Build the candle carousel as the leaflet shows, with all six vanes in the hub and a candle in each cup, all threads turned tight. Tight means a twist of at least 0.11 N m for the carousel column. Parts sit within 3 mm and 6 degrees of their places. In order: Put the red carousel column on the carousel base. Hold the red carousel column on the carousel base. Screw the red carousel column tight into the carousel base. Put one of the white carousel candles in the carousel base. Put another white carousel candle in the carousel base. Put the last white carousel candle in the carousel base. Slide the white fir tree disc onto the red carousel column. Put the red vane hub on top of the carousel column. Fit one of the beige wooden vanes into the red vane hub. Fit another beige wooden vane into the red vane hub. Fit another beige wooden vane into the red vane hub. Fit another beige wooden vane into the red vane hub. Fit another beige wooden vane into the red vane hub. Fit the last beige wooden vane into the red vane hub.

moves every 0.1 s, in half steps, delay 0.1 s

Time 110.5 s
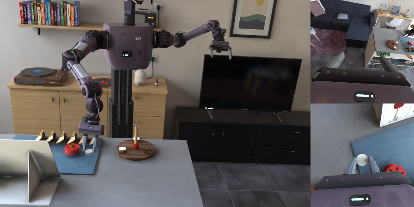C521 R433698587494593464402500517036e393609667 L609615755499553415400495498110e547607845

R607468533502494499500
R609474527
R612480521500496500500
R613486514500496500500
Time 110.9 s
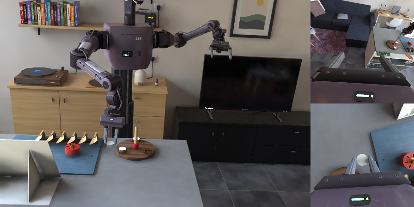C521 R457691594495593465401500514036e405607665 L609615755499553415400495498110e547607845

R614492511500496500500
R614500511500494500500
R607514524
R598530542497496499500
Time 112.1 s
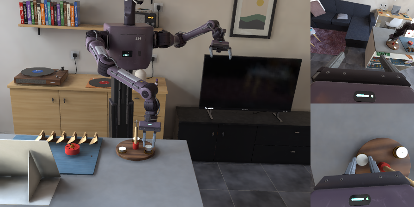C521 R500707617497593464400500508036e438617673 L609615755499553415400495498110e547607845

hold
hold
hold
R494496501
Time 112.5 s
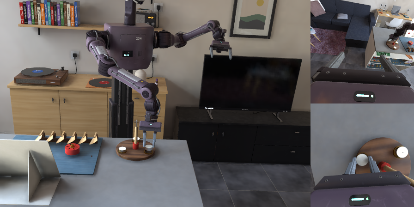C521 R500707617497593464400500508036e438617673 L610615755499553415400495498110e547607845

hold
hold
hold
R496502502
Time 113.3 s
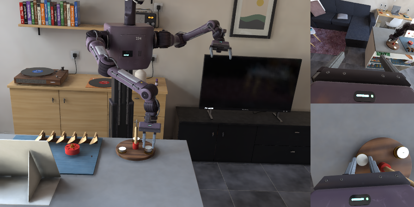C521 R500708617497593464400500508036e438618673 L609615755499553415400495498110e547607845

R499508503
R497510504
R496510502
R496506502
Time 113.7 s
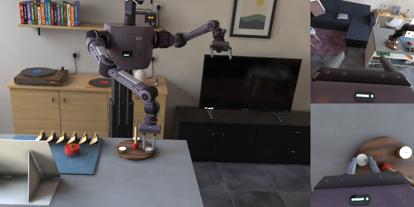C521 R500711617497593464400500508036e439619674 L609615755499553415400495498110e547607845

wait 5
R497498504
hold
hold
R496498502500500500523
hold
hold
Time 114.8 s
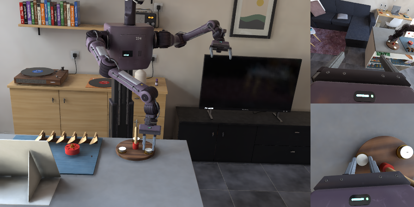C521 R500712617497593464400500508036e440619675 L609615755499553415400495498110e547607845

hold
hold
hold
hold
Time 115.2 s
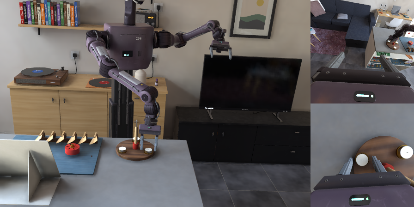C521 R500712617497593464400500508059e440619675 L609615755499553415400495498110e547607845

R496482502
R498458501
R499444480
R503444452
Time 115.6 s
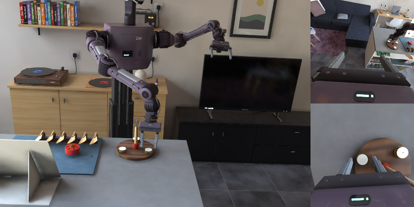C521 R500706617497593464400500508059e439617673 L609615755499553415400495498110e547607845

R486450429500502500500
R456458417496506502500
R428470428495508503500
R408482458494510501500
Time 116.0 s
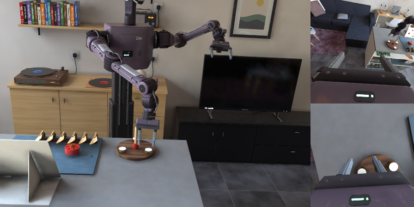C521 R495696600495593463401499511059e445612675 L610615755499553415400494498110e547607845

R395490475494510501500
R383494483494510501500
R379498488493512503500
R378498490493512503500e407492487
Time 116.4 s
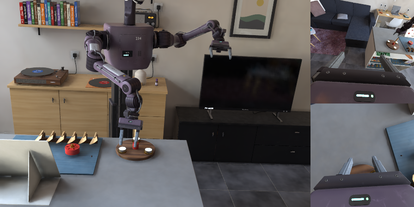C521 R471694594491591459402499519059e424610667 L609615755499553415400495498110e547607845

R378498490495512503500
R377498488495512503500
R375500489495512503500
R373500490495512503500
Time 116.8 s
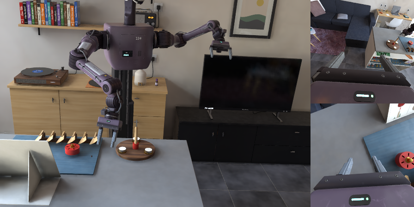C521 R444694591485588456404497528059e401608665 L610615755499553415400495498110e547607845

R373498490495512503500
R377498488495512503500
R377498488495510503500
R377498488495510503500
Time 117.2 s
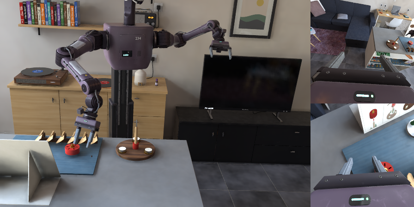C521 R417694588479586454407497537059e383607669 L609615755499553415400495498110e547607845

R377498488494510501500
R378498490494510501500e450488526
R376498491495512503500
R377496488492512502500
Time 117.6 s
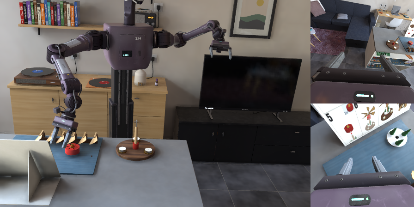C521 R389694586474584452410497544059e370605676 L609615755499553415400495498110e547607845

R378500490494510501500
R375498489494510501500
R378498490494510501500
R380504491495508503500
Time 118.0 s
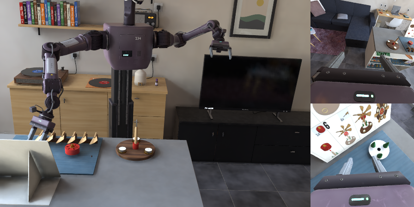C521 R362694583469581450414499552059e362605682 L609615755499553415400495498110e547607845

R391508490495508503500
R417518493496506500500
R449524496496504500500
R478516500
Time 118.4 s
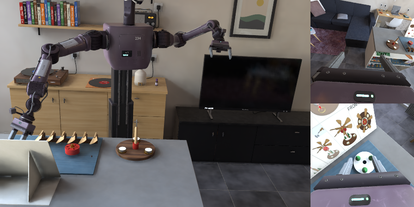C521 R340697581466579450417500556059e360607683 L609615755499553415400495498110e547607845

hold
hold
hold
R499498503
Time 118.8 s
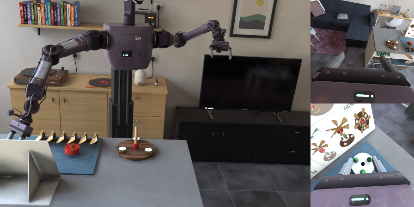C521 R339698580465579449417500556059e361608683 L609615755499553415400495498110e547607845

hold
R501500502
R504500503
hold
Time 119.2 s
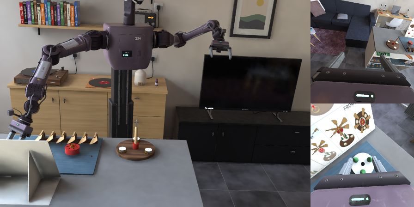C521 R339699580465579449417500556059e361608683 L609615755499553415400495498110e547607845

hold
R499498503500500500540
R499498503500500500540
R501498502500500500540
R501498502500500500540
R501498502500500500540
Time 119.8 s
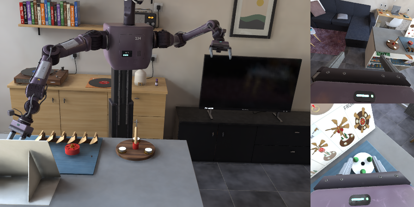C521 R339699581465579449417500556063e361608683 L609615755499553415400495498110e547607845

R499498503500500500539
hold
hold
hold
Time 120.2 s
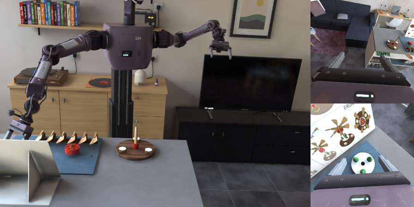C521 R339699581465579449417500556099e361608683 L609615755499553415400495498110e547607845

hold
hold
R501512502
R500532500
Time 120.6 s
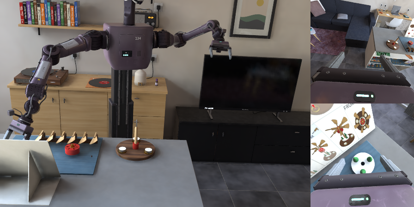C521 R339699581465579449418500557109e361608683 L609615755499553415400495498110e547607845

R500546500
R498550501
R499548503
R499544503
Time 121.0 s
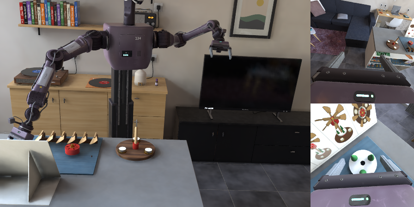C521 R339709580465579449418500557109e366614680 L609615755499553415400495498110e547607845

R502530504
hold
R499498503
hold
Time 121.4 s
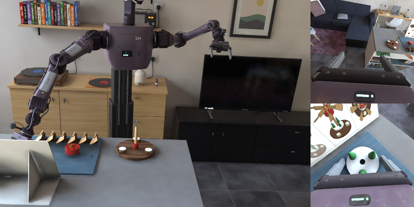C521 R339715580465579449417500557109e371619679 L609615755499553415400495498110e547607845

R498498501500500500460
R499498503500500500460
R501498502500500500460
hold
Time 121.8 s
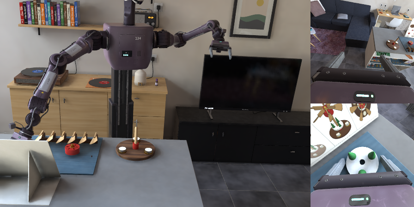C521 R339715580465579449418500557109e371619679 L609615755499553415400495498110e547607845

R501498502500500500460
R499498503500500500490
R499498503500500500490
R504480503500498500490
R512454506498496501500e462456509
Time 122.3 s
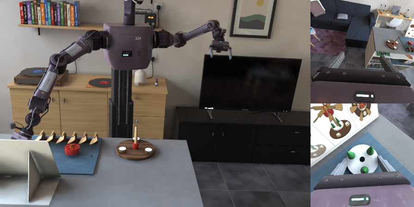C521 R339715580465579450418500557091e371619679 L609615755499553415400495498110e547607845

R533436513500488500500
R567434523499478498500
R589432528499470498500
R599430530500466500500
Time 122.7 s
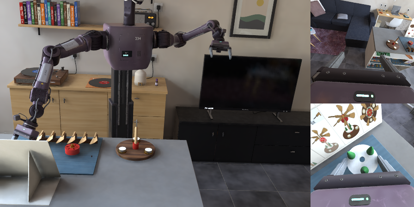C521 R347703582470579446412500548091e360608684 L609615755499553415400495498110e547607845

R602430528500464500500
R604430527502464499500
R605430529502464499500
R605430529500464500500
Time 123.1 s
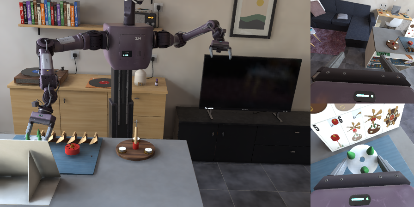C521 R370688589485579440403500524091e350601693 L609615755499553415400495498110e547607845

R604432532500464500500
R607436533500464500500
R611442533499462498500
R615452536499460498500
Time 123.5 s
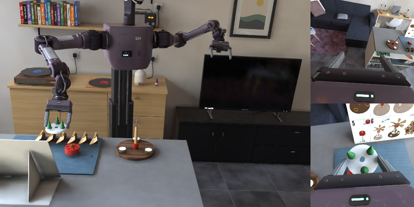C521 R393673596502579438400499496091e348598697 L609615755499553415400495498110e547607845

R618464537502460499500e512490479
R621476539502460499500e520490473
R623484538500458500500e524492466
R622494541500458500500
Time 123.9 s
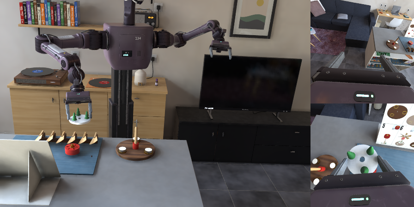C521 R420665604521579442406500466091e350596693 L609615755499553415400495498110e547607845

R623496543499458498500
R621498544499458498500
R618500543500458500500
R618502543500458500500
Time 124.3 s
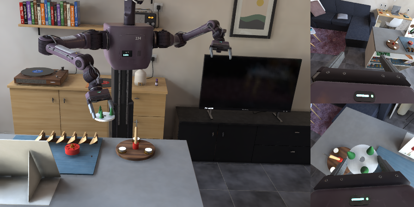C521 R448664613538579452422500438091e357596685 L609615755499553415400495498110e547607845

R616506542500460500500e560500453
R611510542502460499500e563500456
R595514536501466497500e560504464
R572520530499474498500
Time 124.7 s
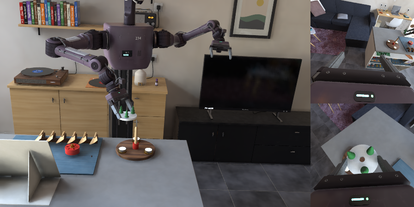C521 R474666622551579467445500416091e371596675 L609615755499553415400495498110e547607845

R543514519499484498500
R513506509
hold
hold
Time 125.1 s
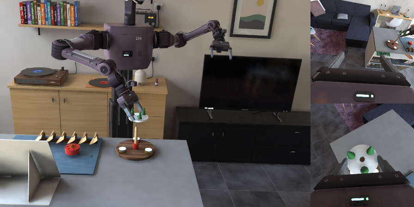C521 R485669626556579474457500410091e378598671 L610615755499553415400495498110e547607845

hold
hold
R493502503500520500500
R486508507500538500500
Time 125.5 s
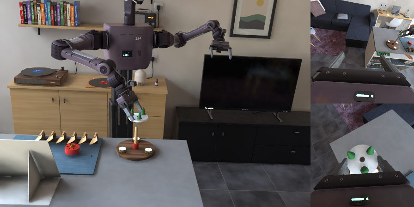C521 R485669626556579473457500410091e378598671 L609615755499553415400495498110e547607845

R486522507498528501500
R493534503498510501500
R496538502
R498534501
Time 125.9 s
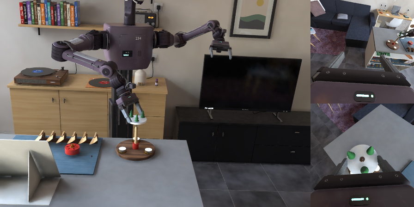C521 R483674627549579463440500420091e378601671 L609615755499553415400495498110e547607845

R496530502
R496526502
R496526502
R496530502
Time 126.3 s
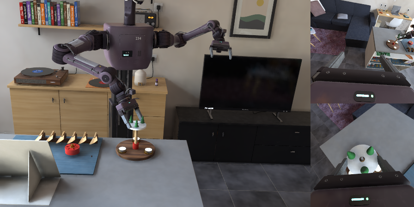C521 R483682627549579463440500420091e379604671 L609615755499553415400495498110e547607845

R498542501
R498554501
R498560501
R496560502e517524498
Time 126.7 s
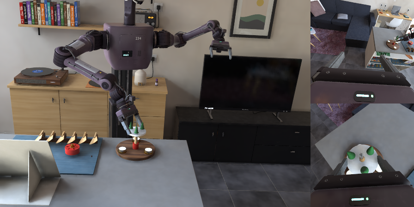C521 R483691627549579463440500420091e381608671 L609615755499553415400495498110e547607845

R497556504e517522498
R497548504e515522499
R496528502e511514499
R496508502
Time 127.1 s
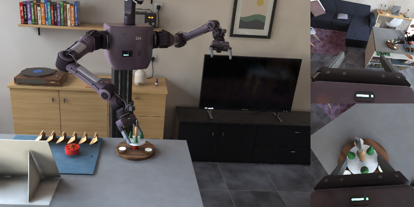C521 R483704627549579463440500420091e384613671 L609615755499553415400495498110e547607845

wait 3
R498498501
hold
R496498500
hold
hold
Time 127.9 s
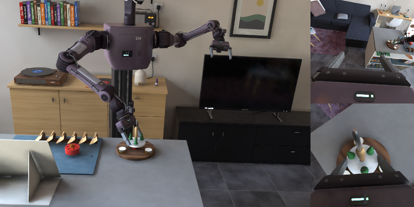C521 R483705627549579463440500420091e384614671 L609615755499553415400495498110e547607845

R498498501
R498498501500502500519
hold
hold
hold
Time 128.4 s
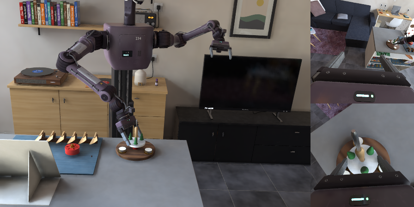C521 R483705627549579463440500420091e384614671 L609615755499553415400495498110e547607845

hold
hold
R496494502
R496472502
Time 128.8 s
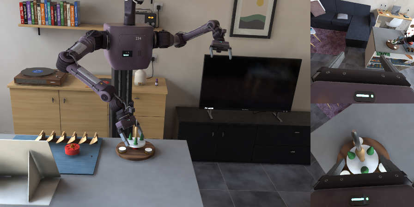C521 R483705627549579463440500420110e384614671 L609615755499553415400495498110e547607845

R494448505
R471434518504506498500
R444432527506514499500
R411446510510524502500
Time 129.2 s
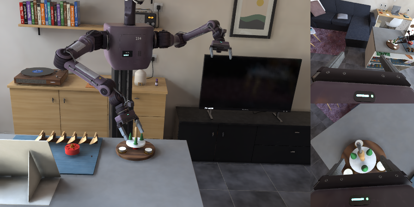C521 R481695628549579463438501421110e379609672 L610615755499553415400495498110e547607845

R388464483512534503500
R379484461513540505500
R382500448513544505500e468484522
R380512445514546506500e475486517
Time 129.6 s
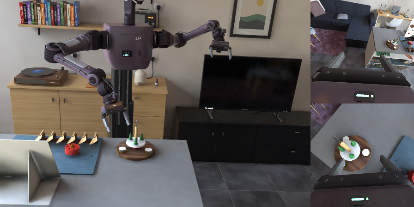C521 R458687626538583459421505438110e365604679 L609615755499553415400495498110e547607845

R378516450512546507500e483494515
R376524460512546507500e485500514
R376528464512546507500e489502510
R381530471511546508500e496498502
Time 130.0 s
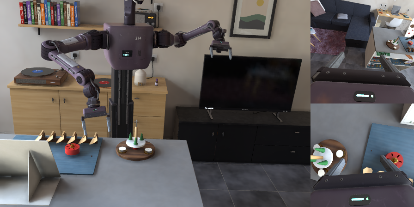C521 R432691615518589458405506470110e360602683 L609615755499553415400495498110e547607845

R391534477511542508500e502506499
R413526480510534506500e504508498
R437520488507524505500e506502495
R467508496504512505500
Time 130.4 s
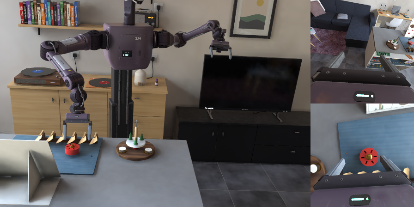C521 R408698609501593463400502502110e359603683 L609615755499553415400495498110e547606845

R489500501501504502500
hold
hold
hold
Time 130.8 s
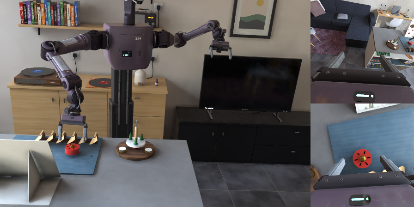C521 R404699608497593464400500508110e360603683 L609615755499553415400495498110e547607845

hold
R501500502
R501500502
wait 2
R499524503500500500485
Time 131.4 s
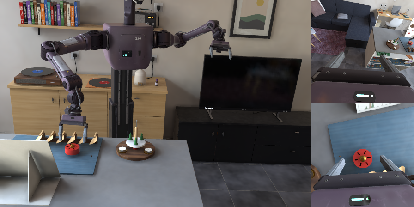C521 R405699608497593464400500507110e360603683 L609615755499553415400495498110e547607845

R499550503
R498556501
R498548501
R496528502
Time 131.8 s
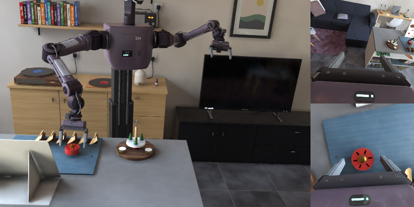C521 R405708608497593464400500508105e362606681 L609615755499553415400495498110e547607845

hold
R499498503
hold
hold
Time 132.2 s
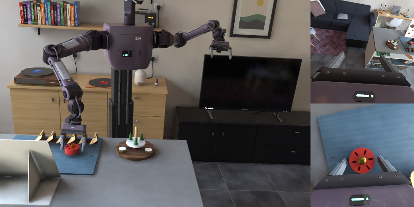C521 R404711608497593464400500508095e363608681 L609615755499553415400495498110e547607845

hold
R498500501500500500460
R499500503500500500460
R499498503500500500460
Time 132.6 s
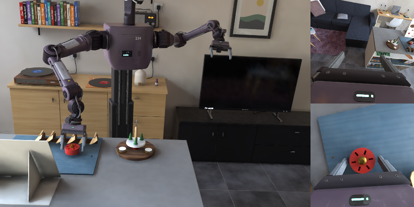C521 R404712608497593464400500508095e363608681 L609615755499553415400495498110e547607845

hold
R498498501500500500460
R498500501500500500460
R498496501500500500490
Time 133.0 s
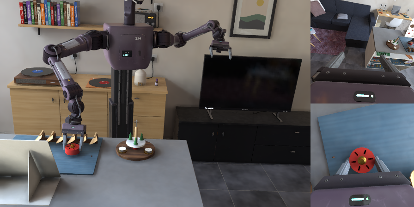C521 R404711608497593464400500508070e363608681 L609615755499553415400495498110e547607845

R499476503500500500490
R501452502499500498490
R513434505499494498500
R530422508500488500500
